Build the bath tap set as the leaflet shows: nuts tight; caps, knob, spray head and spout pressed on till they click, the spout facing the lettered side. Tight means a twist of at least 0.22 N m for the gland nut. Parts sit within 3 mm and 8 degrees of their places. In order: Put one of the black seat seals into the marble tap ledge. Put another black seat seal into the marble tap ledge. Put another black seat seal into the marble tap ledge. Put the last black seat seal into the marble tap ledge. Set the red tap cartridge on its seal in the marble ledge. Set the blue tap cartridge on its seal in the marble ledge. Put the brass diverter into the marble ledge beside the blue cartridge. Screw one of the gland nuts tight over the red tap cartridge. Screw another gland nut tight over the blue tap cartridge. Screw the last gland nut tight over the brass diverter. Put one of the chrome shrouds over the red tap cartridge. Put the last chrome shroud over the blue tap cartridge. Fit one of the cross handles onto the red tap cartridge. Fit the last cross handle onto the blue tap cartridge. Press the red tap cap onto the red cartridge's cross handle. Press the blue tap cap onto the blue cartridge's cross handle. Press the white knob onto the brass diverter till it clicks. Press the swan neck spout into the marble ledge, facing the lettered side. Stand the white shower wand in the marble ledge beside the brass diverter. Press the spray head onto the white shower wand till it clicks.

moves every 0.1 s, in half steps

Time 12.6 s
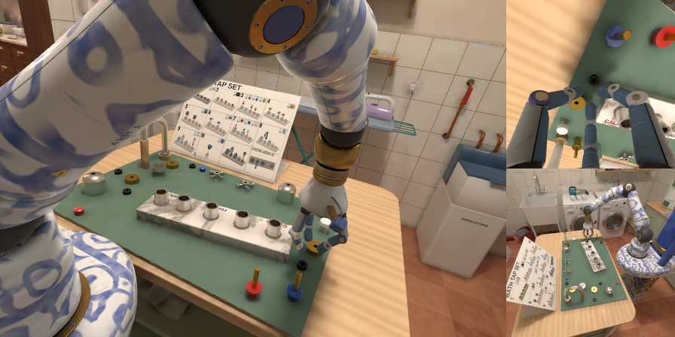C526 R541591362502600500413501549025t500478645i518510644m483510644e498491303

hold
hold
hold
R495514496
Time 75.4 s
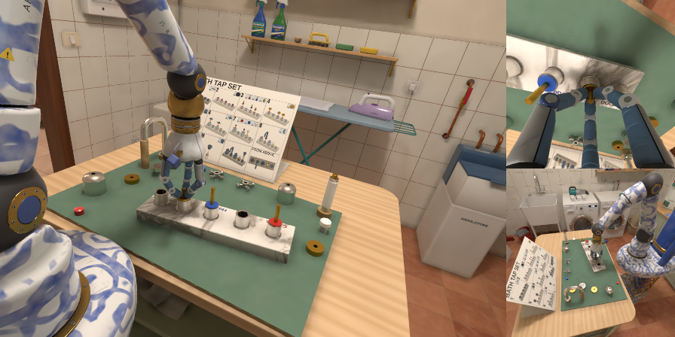C526 R471587392500600499415500552011t500486646i512507646m489506646e441468342

Ri503502500m496503500
hold
hold
hold
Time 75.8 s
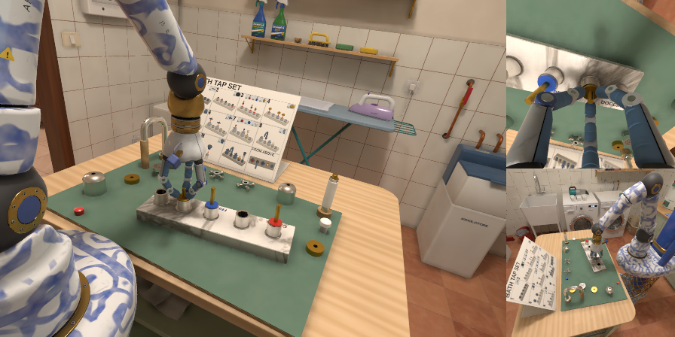C526 R471587392500600499415501552019t500482646i515509646m485508646e441468342

R500478500
R505454497t500497500i503502500m497502500
R532436492
R564432485t500497500i503502500
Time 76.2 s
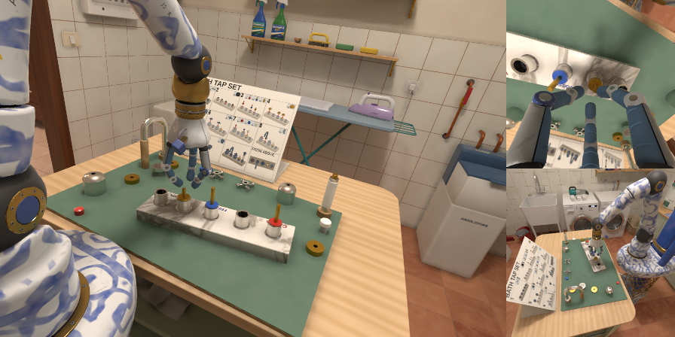C526 R475577391500600500415501552024t500480646i517510646m483510646e440466336

R593440478498498499500t500495500i505502500m496503500
R610452473t500497500i503502500
R621466472500496500500t500493500i506503500m494504500
R624476473500496500500t500497500i503502500m497502500
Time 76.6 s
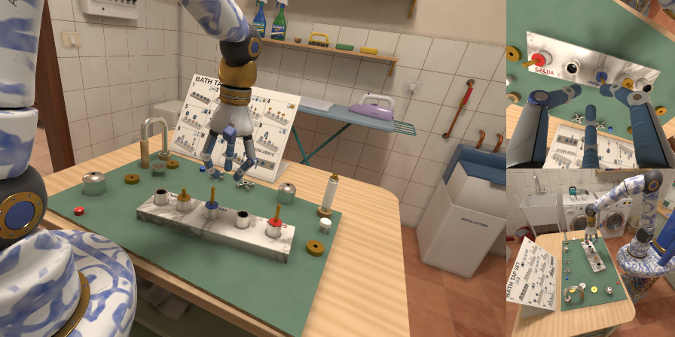C526 R498568386500600500413500550035t500474646i522513646m478513646e445466335

R626490470t500492500i507504500m493504500
R623502471499498497500t500497500i503502500m497501500
R624514469499496497500t500494500i506503500m494503500
R621526470501496498500e568540543
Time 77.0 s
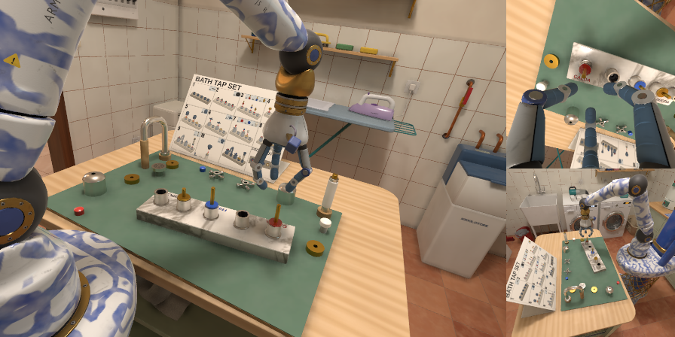C526 R520568381500600499412500548045t500469646i526515646m474515646e457471344

R619542472
R609554475501498498500
R590572477501498498500
R566584484501498496500
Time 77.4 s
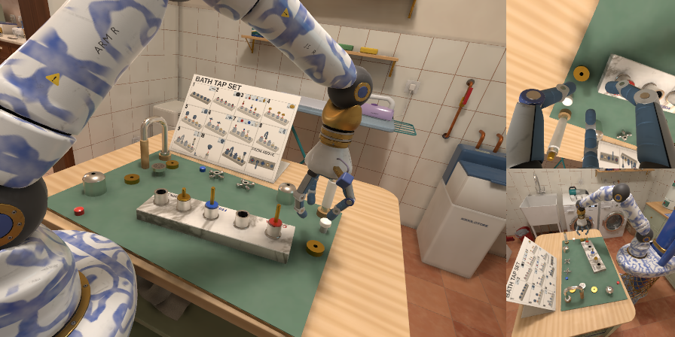C526 R545582375499600499412500547052t500466646i529517646m471517646e473483351

R539578490501498496500
R516560497
R503534499
R499512502
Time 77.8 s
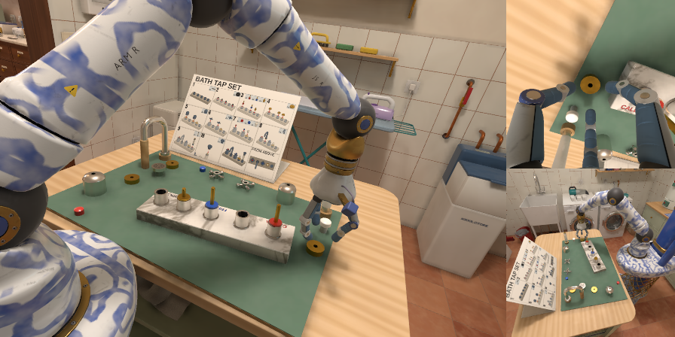C526 R548592374500600499411501546052t500466646i530517646m471517646e480489353

R499502502
hold
R500504500
R499524502
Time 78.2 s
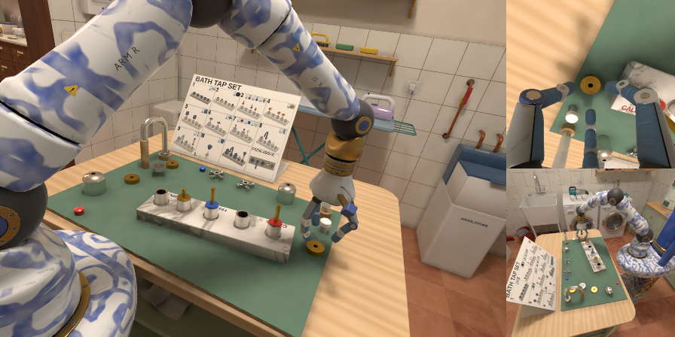C526 R548593374501600499411501546052t500466646i530517646m471517646e480489353

R501546503
R501552503
R500546500e512522514
R498528499
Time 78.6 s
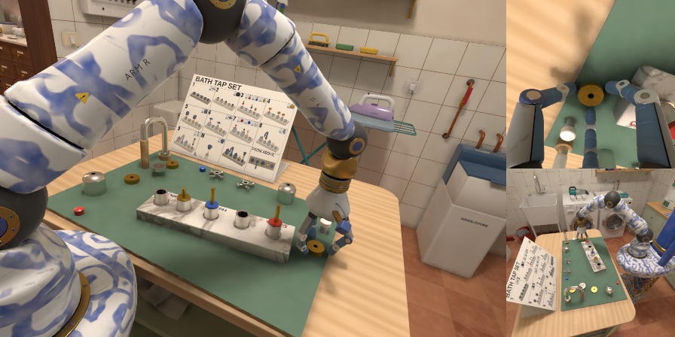C526 R549602374500600499411501546052t500466646i530517646m471517646e484493356

hold
hold
Rt500502500i498499500m501499500
Rt500504500i496498500m503498500
hold
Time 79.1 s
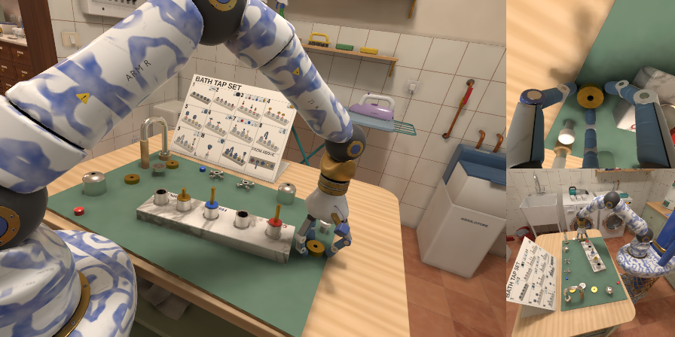C526 R548604374501600499411501546049t500468646i528516646m471516646e484494356

Rt500504500i496498500m503498500
Rt500504500i496498500m503498500
Rt500504500i496498500m503498500
Rt500504500i496498500m503498500
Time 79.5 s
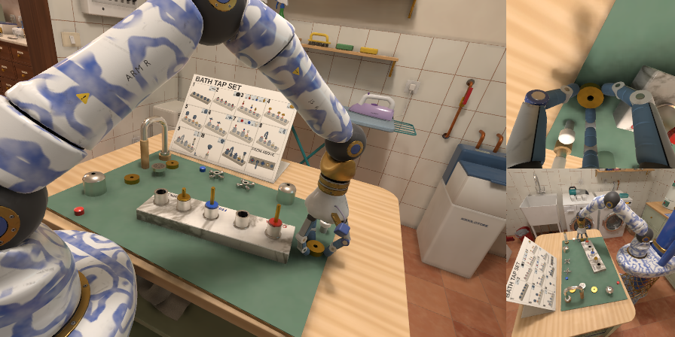C526 R548604374501600499411501546040t500472646i524514646m475514646e484494356

Rt500499500i501500500m503498500
Ri501500500m503498501
Rt500502499i497498499m501500500
Rt500507498i492496497m506497497
Rm505498498
Rt500505499i494497498
Rt500505499i493496498m505497498
Rt500506498i492495497m507496497
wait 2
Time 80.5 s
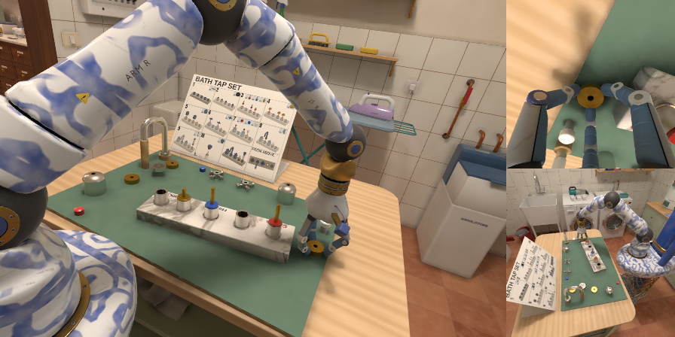C526 R548603374501600499411501546036t500474646i522513646m478513646e484494356

R500478500500498500500t500507498i491495497m508495497
R496454501500492500500
R479430501500480500500
R459416503500464500500t500508497i490494496m508496497
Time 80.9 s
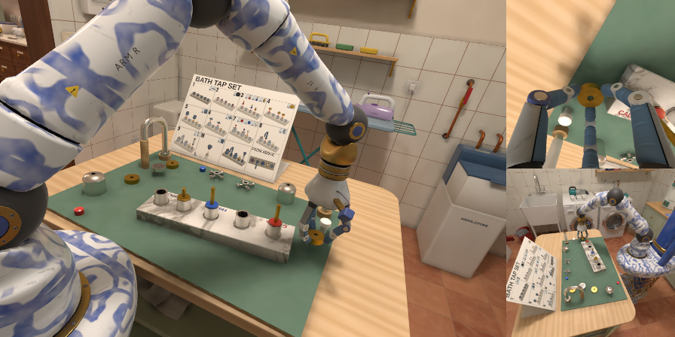C526 R547595374501600499408501540035t500474646i522513646m478512646e480489354

R441406506500450500500t500509496i489493495m510495496
R429402506499442502500t500510496i487492494m511494495
R427408505497444501500t500510496m512493495
R430420507497452501500
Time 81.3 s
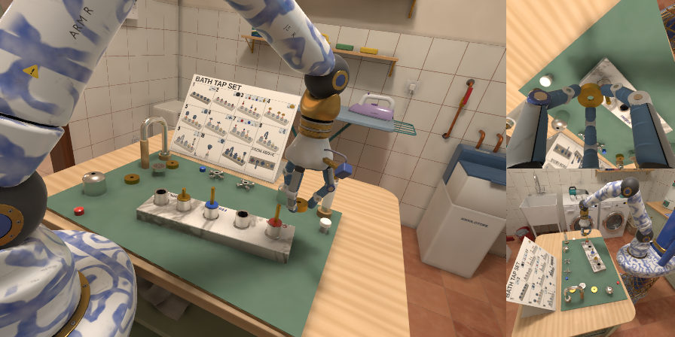C526 R533576375502600500400502504034t500475646i521513646m478512646e467476344

R439446505499466502500
R454468504499480502500i487492494
R474486502499490502500
hold
